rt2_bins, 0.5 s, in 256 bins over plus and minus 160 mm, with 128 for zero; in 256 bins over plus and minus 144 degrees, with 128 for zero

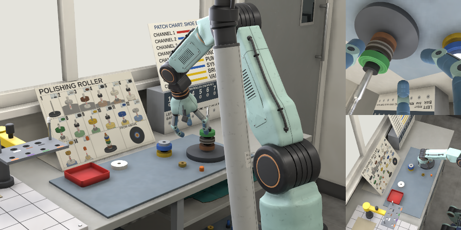R 499 -169 926, 14 -40 -91, 94 35 -1, 70, tips 0 -62 148, 29 17 149, -29 17 150. Base. Camera -673 877 1457, 74 -61 -29, -64 -77 0

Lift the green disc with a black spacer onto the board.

0 128 128 128 128 128 128 159 128 117 127 118 122 126 137 123 126 128 128 128
